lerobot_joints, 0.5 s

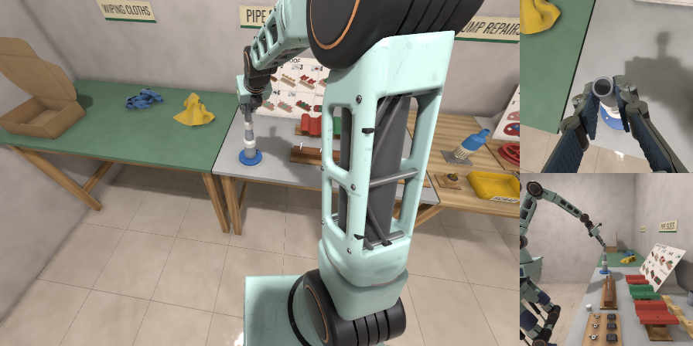R joints -13 21 3 102 -3 21 2, 645 162 264, 56 15 -82, 26 -97 0, 21. Torso joints 360. Base. Camera -4 133 690, 63 -1 -78, -2 -100 0
{"j1.pos": -12.6, "j2.pos": 21.4, "j3.pos": 2.7, "j4.pos": 102.1, "j5.pos": -2.6, "j6.pos": 21.3, "j7.pos": 2.1, "grip.pos": 15, "t1.pos": 360.1, "forward.pos": 0.0, "left.pos": 0.0, "turn_left.pos": 0.0}

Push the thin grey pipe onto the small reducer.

{"j1.pos": -12.6, "j2.pos": 21.5, "j3.pos": 2.7, "j4.pos": 102.0, "j5.pos": -2.6, "j6.pos": 21.3, "j7.pos": 2.1, "grip.pos": 36, "t1.pos": 360.2, "forward.pos": -0.1, "left.pos": 0.0, "turn_left.pos": 0.0}
